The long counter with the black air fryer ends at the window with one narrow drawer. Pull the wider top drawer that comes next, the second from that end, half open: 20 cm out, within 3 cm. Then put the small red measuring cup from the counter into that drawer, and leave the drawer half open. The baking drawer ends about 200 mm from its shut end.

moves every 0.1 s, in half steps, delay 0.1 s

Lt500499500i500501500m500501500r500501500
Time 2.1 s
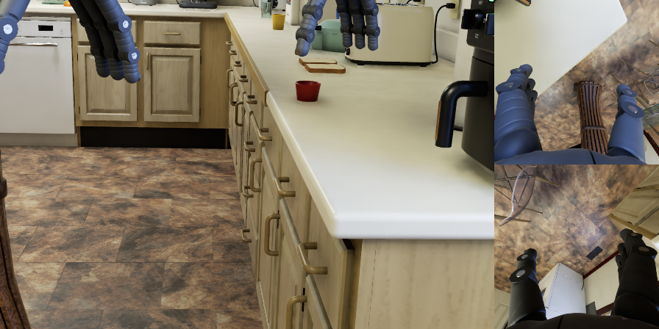C516 R454529418500600500566500576126t500425645i523574647m500574647r477574647e393498472 L532529507500600500435500424126t500576645i523426647m500426647r477426647e471498561

L498510510502500496500t500491500i500509500m500509500r500509500
L496526525502502490500t500488500i500512500m500512500r500512500
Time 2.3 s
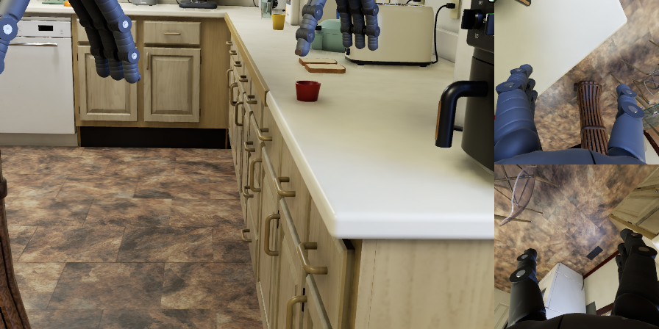C516 R454529418500600500566500576126t500425645i523574647m500574647r477574647e393498472 L532529508501600500435501424126t500575645i523427647m500427647r477427647e471498561

R499498501 L492544545502504482500t500489500i500511500m500511500r500511500
L489558562504506475500t500491500i500511500m500511500r500511500
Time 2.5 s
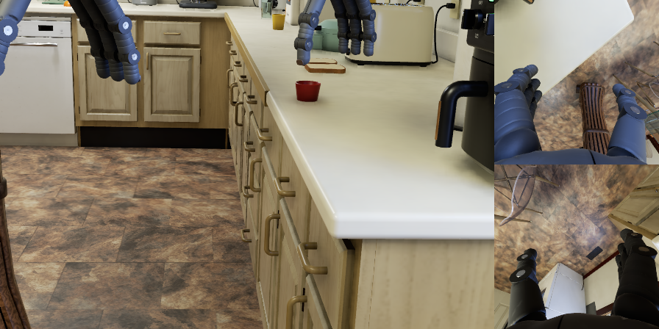C516 R455529418500600500566500576126t500425645i523574647m500574647r477574647e393498472 L532533511505600501434504425113t500567645i523436647m500436647r477436647e469502563

L482564573507506472500t500493500i500511500m500511500r500511500
L480562575507506472500t500494500i500511500m500511500r500511500
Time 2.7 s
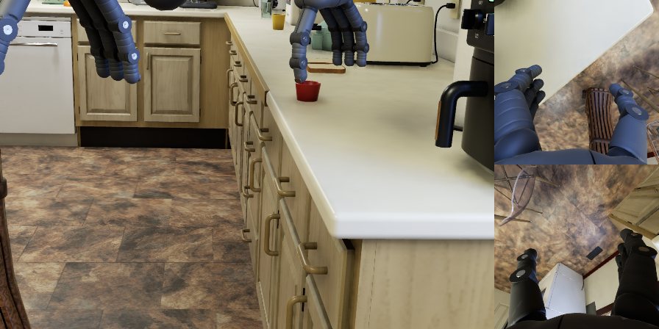C516 R455529418500600500566500576126t500425645i523574647m500574647r477574647e393498472 L531540519516599503433513427104t500562646i523441647m500441647r477441647e463512568

L477560575506506471500t500494500i500511500m500511500r500511500
L472556577508506471500t500493500i500511500m500511500r500511500
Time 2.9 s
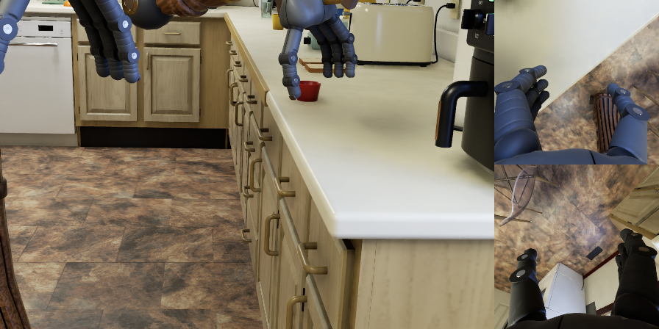C516 R454529418500600500566500576126t500425645i523574647m500574647r477574647e393498472 L529546527526596504433522429093t500559646i523448647m500448647r477448647e455521575

L469554579508506471500t500492499i500511500m500511500r500511500
L467550579507506472500t500491499i500511500m500511500r500511500
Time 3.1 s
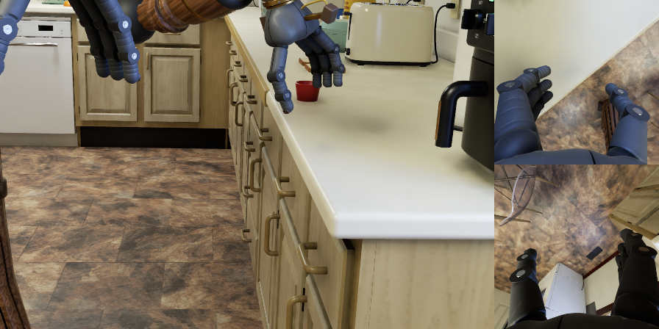C516 R454529418500600500566500576126t500425645i523574647m500574647r477574647e393498472 L526552535537593506435531431084t500556646i523454647m500454647r477454647e446529582

L465548580510506472500t500490500i500512500m500512500r500512500
L462546580510506472500t500490500i500512500m500512500r500512500
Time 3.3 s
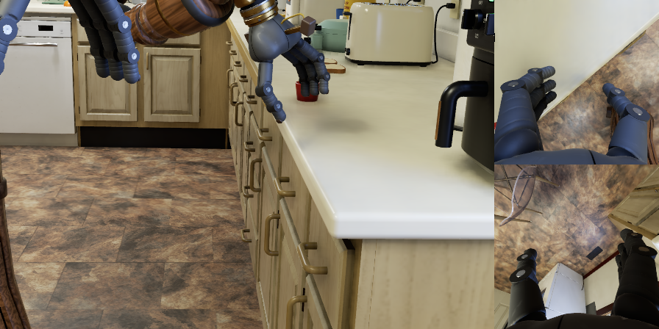C516 R454529418500600500566500576126t500425645i523574647m500574647r477574647e393498471 L522558544547588508437540434073t500551645i523460647m500461647r477461647e436535591

L459544580510508472500t500490500i500512500m500512500r500512500
L458540582513508472500t500490500i500506500m500506500r500506500
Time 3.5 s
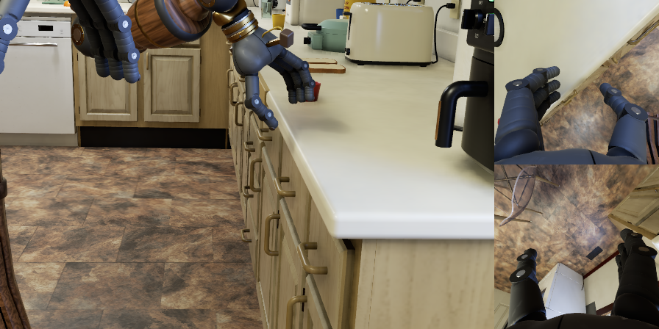C516 R454529418500600500566500576126t500425645i523574647m500574647r477574647e393498471 L518563553556582509440549437061t500546645i523467647m500467647r477467647e426538599

L457540580514508474500t500489500i500506500m500506500r500506500
L454542580514510474500t500488500
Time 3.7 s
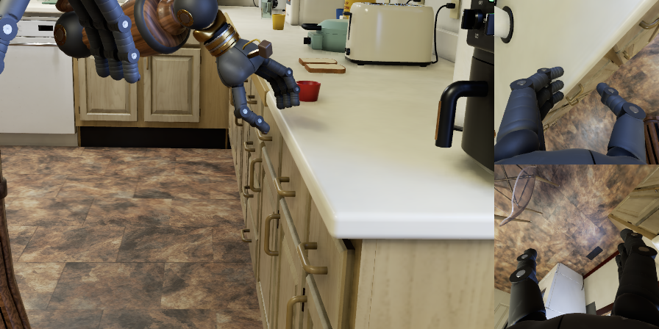C516 R454529418500600500566500576126t500425645i523574647m500574647r477574647e393498472 L514567562565575512443558442051t500541645i523472647m500472647r477472647e415540609

L451544577514512474500t500488500
L451546574515512475500t500496499i500503499m500503499r500503499
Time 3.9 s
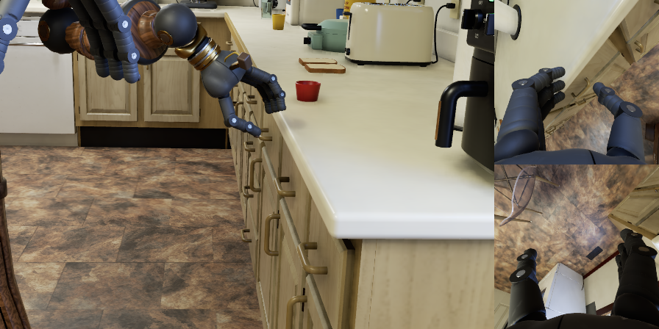C516 R454529418500600500566500576126t500425645i523574647m500574647r477574647e393498472 L509572571572568512447566447042t500534645i523474647m500474647r477474647e404539618

L456552567518514475500t500490497i500506498m500506498r500506498
L463558561519518477500t500497499i500501499m500501499r500501499
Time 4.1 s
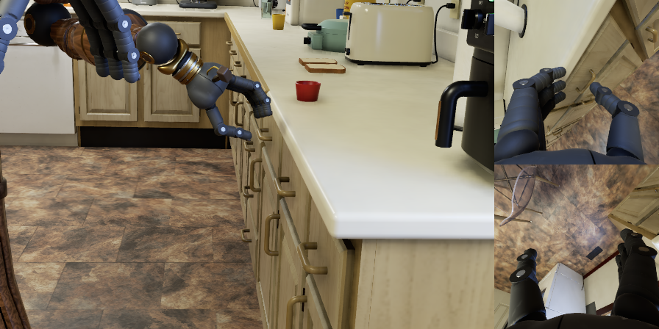C516 R454529418500600500566500576126t500425645i523574647m500574647r477574647e393498472 L503577579579560513451574454037t500530645i523476647m500476647r477476647e395537626

L473564554519520480500t500491498i500503499m500503499r500503499
L485568549518522481500t500500501i500497501m500497501r500497501
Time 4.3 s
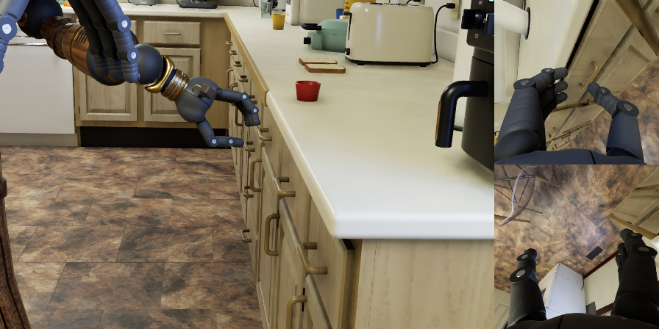C516 R454529418500600500566500576126t500425645i523574647m500574647r477574647e393498472 L500583585585552511454581464031t500527644i523478646m500478646r477478646e388534632

L497570544518524484500
L505568538518526487500
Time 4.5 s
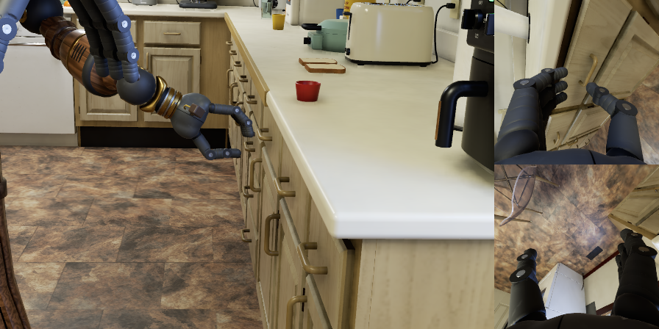C516 R454529418500600500566500576126t500425645i523574647m500574647r477574647e393498472 L499591590589546507457586473030t500525644i523477646m500477646r477477646e387532638

L514564533517526489500
L521560526517526489500
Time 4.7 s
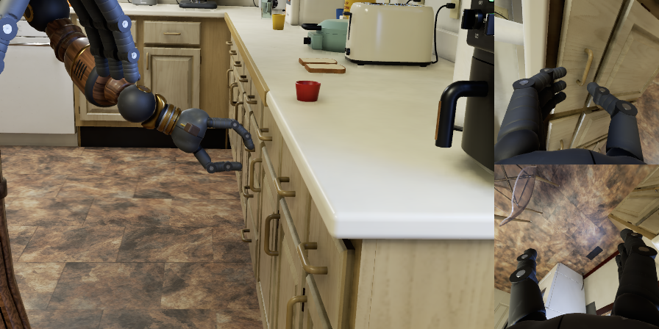C516 R454529418500600500566500576126t500425645i523574647m500574647r477574647e393498472 L500598594591541500459590484033t500526645i523476646m500476646r477476646e390531642

L527548521516526491500
L532538514513526491500
